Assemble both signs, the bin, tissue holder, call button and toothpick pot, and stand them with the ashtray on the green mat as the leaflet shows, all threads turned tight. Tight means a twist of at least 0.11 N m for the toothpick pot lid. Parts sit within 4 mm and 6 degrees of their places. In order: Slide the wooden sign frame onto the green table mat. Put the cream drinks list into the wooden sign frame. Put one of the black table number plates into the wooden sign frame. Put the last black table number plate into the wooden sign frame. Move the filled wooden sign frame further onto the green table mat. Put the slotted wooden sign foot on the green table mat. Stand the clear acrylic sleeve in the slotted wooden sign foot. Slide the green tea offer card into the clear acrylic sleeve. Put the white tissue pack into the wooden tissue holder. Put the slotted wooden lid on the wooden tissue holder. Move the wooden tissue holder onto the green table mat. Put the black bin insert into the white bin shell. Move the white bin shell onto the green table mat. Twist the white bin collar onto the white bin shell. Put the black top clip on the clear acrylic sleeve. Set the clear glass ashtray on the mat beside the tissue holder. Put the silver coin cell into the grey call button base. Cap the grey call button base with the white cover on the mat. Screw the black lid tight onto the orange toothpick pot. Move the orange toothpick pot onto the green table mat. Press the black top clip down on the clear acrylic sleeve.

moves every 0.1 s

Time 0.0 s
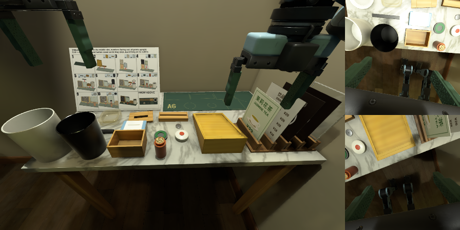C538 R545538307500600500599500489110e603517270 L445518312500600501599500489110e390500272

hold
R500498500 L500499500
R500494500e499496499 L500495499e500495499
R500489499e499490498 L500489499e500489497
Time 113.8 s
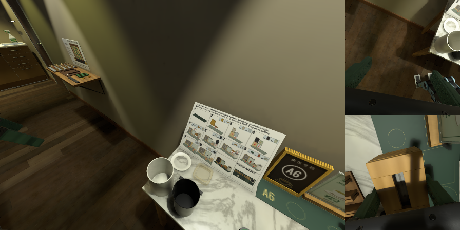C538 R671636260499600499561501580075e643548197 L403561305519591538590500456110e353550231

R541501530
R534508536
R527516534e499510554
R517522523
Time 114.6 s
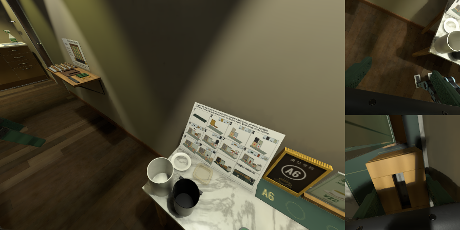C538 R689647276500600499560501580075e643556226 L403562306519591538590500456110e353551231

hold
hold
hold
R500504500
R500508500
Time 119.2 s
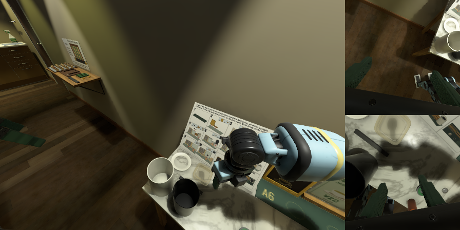C538 R543619299500600499597500524059e615553276 L403562306519591538590500456110e353551231

R445498494500506500500
R446500494500505500500
R448502494500504501500
R459506495500504501500e463505517
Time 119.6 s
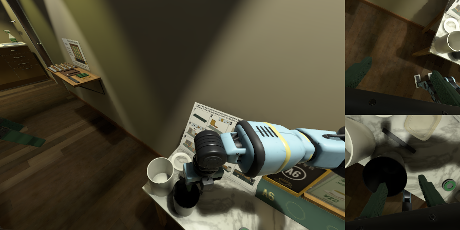C538 R520619296500600499599500516059e596555288 L403562306519591538590500456110e353551231

R473509497
R487507499
hold
hold
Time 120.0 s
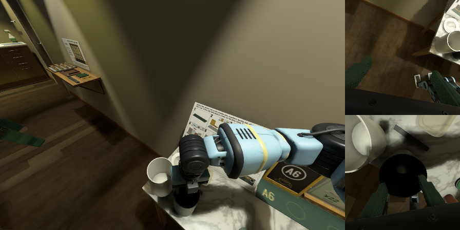C538 R512622295500600500599500514059e589556291 L403562306519591538590500456110e353550231

R501500499500500500500
hold
R500502500500501500500
R500511500500502500500
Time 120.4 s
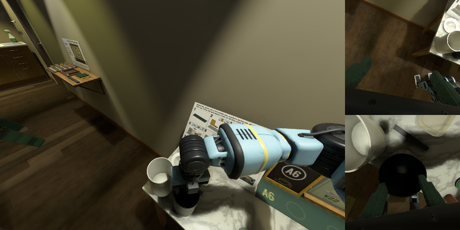C538 R512622295500600500599500514059e589557291 L403562306519591538590500456110e353551231

R500521500500502499500
R500523500
R500520500500501500500
R500511500
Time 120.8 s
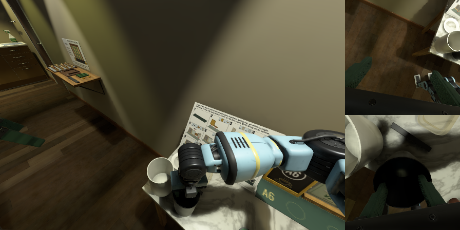C538 R512631295501600499599499511059e588562290 L403562306519591538590500456110e353550231

R500504500500500500530
R500500501500498500500
R500500500500497500500
hold
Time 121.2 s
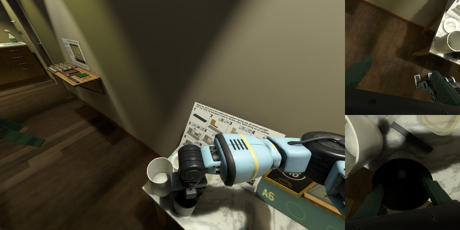C538 R512632295501600499599499514073e588562290 L403562306519591538590500456110e353551231

hold
hold
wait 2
R500489500
R500477500
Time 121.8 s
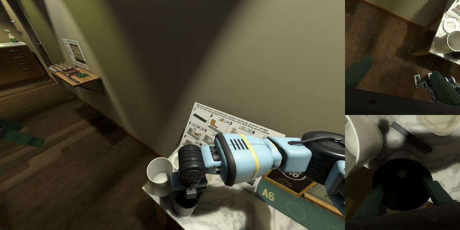C538 R512630295501600499599499514074e588561290 L403562306519591538590500456110e353550231

R500464500e502477502
R500456500e502472502
R500450500e502471501
R500450500e501472501
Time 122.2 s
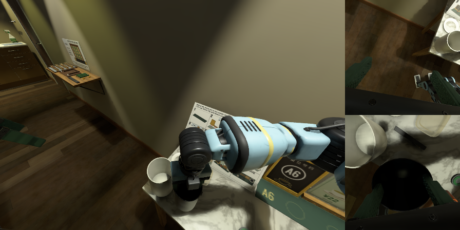C538 R512612295500600500599500514074e589551291 L403562306519591538590500456110e353551231

R498449502
R494451505
R485457512
R477466518
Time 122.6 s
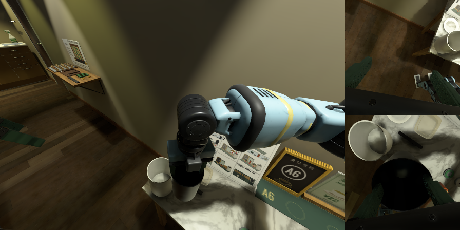C538 R509592298501600500599499514074e586540292 L403562306519591538590500456110e353551231

R469480525
R463494529
R461505531
R464510530e460503504
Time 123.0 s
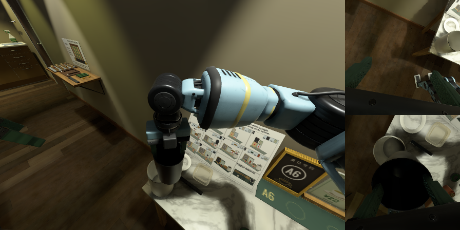C538 R495587309501600499599499514075e570538295 L403562306519591538590500456110e353550231

R474515522e471504502
R485516513
R494512506
R498504502
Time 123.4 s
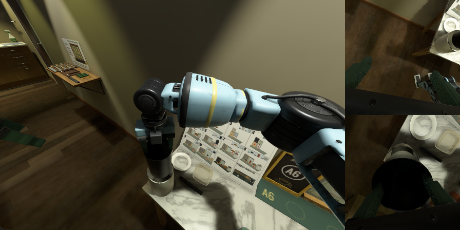C538 R487593316501600499599499514075e561540296 L403562306519591538590500456110e353551231

hold
hold
R500507500
R500514500
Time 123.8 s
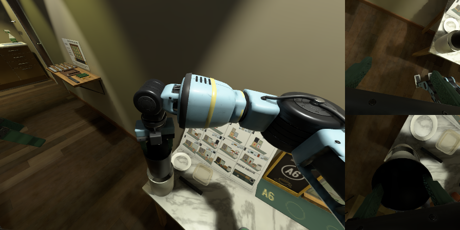C538 R487594316501600499599499514075e561541296 L403562306519591538590500456110e353551231

R500522500
R500528500
R500535500
R500539499
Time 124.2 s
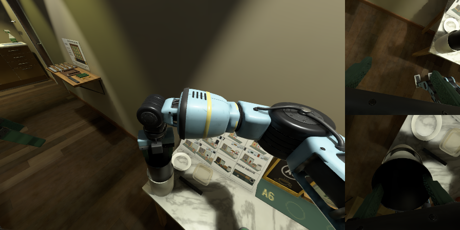C538 R487606315501600499599499514075e561548296 L403562306519591538590500456110e353551231

R500540500
R500540500e498519499
R500539500e497517499
R500535500
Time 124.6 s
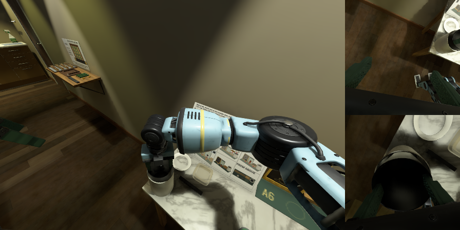C538 R486623315501600499599499514075e560556295 L403562306519591538590500456110e353551231

R500526500
R500516500
R500508500
R500502500
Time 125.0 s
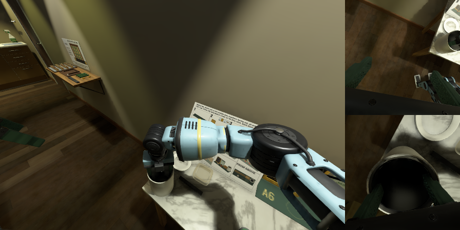C538 R486631315501600499599499514075e559561295 L403561306519591538590500456110e353551231

hold
hold
R500501500500500500490
R500501500500500500490
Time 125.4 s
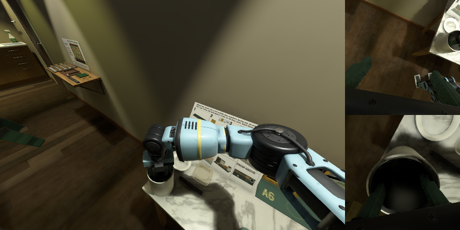C538 R486631315501600499599499514065e559561295 L403562306519591538590500456110e353550231

hold
hold
R500497500
R501493500500501500500
R501489500500502500500
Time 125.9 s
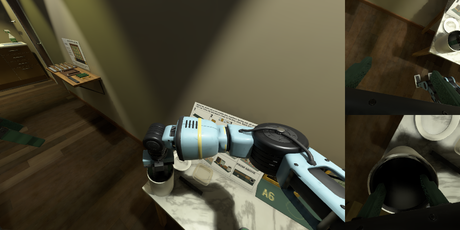C538 R487629315501600499599499513065e559560295 L403562306519591538590500456110e353551231

R501489501500502500500
R500492501
R499496500
R499499499500500500532
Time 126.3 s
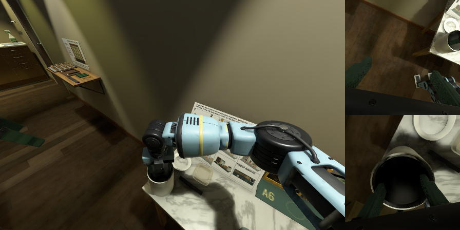C538 R487626315501600499599499512065e560558295 L403562306519591538590500456110e353550231

R500500500500498500500
hold
hold
hold
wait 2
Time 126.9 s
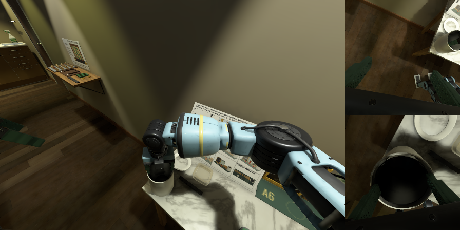C538 R487626315500600499599500513087e560559295 L403562306519591538590500456110e353550231

R501489499
R505478498
R518471494e521480501
R532473489
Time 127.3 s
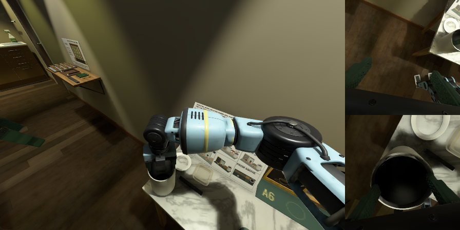C538 R490619314501600499599499514087e564554296 L403562306519591538590500456110e353551231

R544480485
R550488483
R552492483
R552494482e552492484
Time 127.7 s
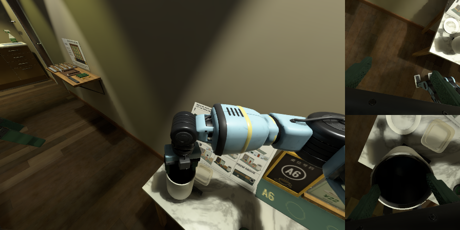C538 R510613307500600500599500513087e585550292 L403562306519591538590500456110e353551231

R553495481e552492480
R553495482e551494475
R553496482e549496471
R553496482e548496467
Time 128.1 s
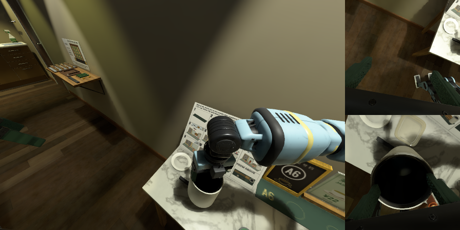C538 R533611300500600500599500513087e607548282 L403562306519590538590500456110e353551231

R553497482e547497463
R552495482
R552495482
R552495482
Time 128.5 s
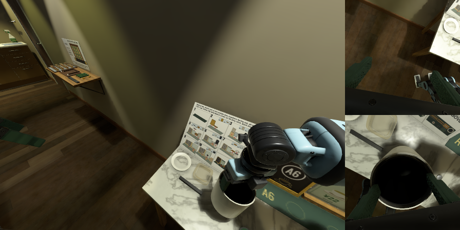C538 R555609292500600499599500513087e627547265 L403562306519591538590500456110e353551231

R552495482
R552495482
R552495482
R552495482
